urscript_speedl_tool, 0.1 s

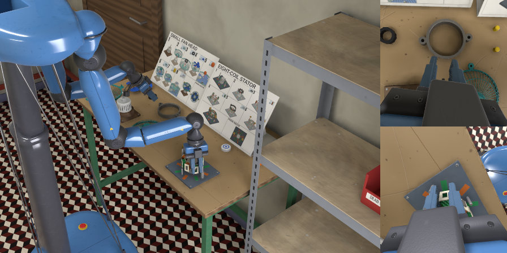R 27 1341 1598, 4 99 -16, -97 0 -25, 21. L -184 1287 2097, 49 83 25, 45 0 -90, 26. Base. Camera 1403, 0 57 82, 100 0 0

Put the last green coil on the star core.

speedl(in_tool([-0.036, 0.000, -0.006, 0.00, 0.00, 0.00]), a=5) # right
rq_move(254) # right
speedl(in_tool([0.000, 0.000, 0.000, 0.00, 0.00, 0.00]), a=5) # left
rq_move(184) # left
set_base([0.000, 0.000, 0.00])
